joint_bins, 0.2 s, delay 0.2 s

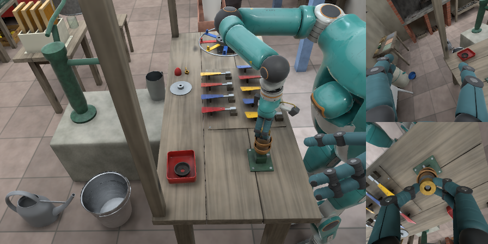R joints 105 42 -71 117 98 -90 55, 351 -17 977, -1 1 -100, 74 67 -1, 24, tips 0 -21 145, 12 19 146, -12 20 146. L joints 41 86 26 125 -93 75 -87, 462 300 1268, 84 -33 -42, -50 -77 -39, 126, tips 0 75 145, 12 -74 147, -12 -74 147. Torso joints 457. Camera 715 518 1657, -13 -69 -71, -96 27 -9

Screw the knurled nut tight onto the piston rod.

130 128 125 127 131 131 209 18 128 128 128 128 128 128 128 128 128 128 128 128 128 128 128 128 255 128 128 128 128 128 128 128 128 128 128
